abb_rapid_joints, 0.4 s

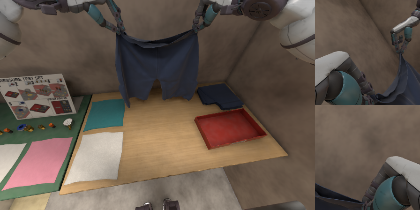R joints 98 70 -61 126 49 -55 51, 699 -242 555, 56 15 -82, 79 21 57, 0, tips 19 47 153, 25 64 155, 9 55 78. L joints 99 57 -64 110 102 -38 -8, 705 88 558, 31 -49 -81, -43 69 -58, 0, tips 20 -47 154, 31 -64 155, 6 -61 154. Torso joints 525. Base. Camera 158 -9 695, 64 -7 -77, -12 -99 0
T_ROB_R: MoveAbsJ [97.6,69.9,-61.0,125.9,49.2,-55.1,50.7], vmax, fine, tool0;
T_ROB_R: g_MoveTo 0.0;
T_ROB_R: Set_thumb [19.2,46.8,153.2];
T_ROB_R: Set_index [25.2,63.9,154.9];
T_ROB_R: Set_middle [9.0,55.5,78.3];
T_ROB_L: MoveAbsJ [99.4,57.0,-64.1,110.0,101.5,-38.1,-8.1], vmax, fine, tool0;
T_ROB_L: g_MoveTo 0.0;
T_ROB_L: Set_thumb [20.3,-46.9,153.7];
T_ROB_L: Set_index [31.3,-63.7,155.3];
T_ROB_L: Set_middle [6.1,-61.0,154.2];
Set_torso [524.7];
Set_base [0.0,0.0,0.0];

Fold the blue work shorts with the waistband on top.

T_ROB_R: MoveAbsJ [97.6,69.9,-60.9,125.9,49.2,-55.1,50.7], vmax, fine, tool0;
T_ROB_R: Set_thumb [24.7,77.9,140.2];
T_ROB_R: Set_index [31.1,33.3,139.7];
T_ROB_R: Set_middle [9.0,55.5,78.2];
T_ROB_L: MoveAbsJ [99.5,57.1,-64.1,110.1,101.5,-38.1,-8.0], vmax, fine, tool0;
T_ROB_L: Set_thumb [24.9,-80.2,139.4];
T_ROB_L: Set_index [28.1,-40.3,144.4];
T_ROB_L: Set_middle [6.8,-51.7,149.3];
Set_base [0.2,0.0,0.0];
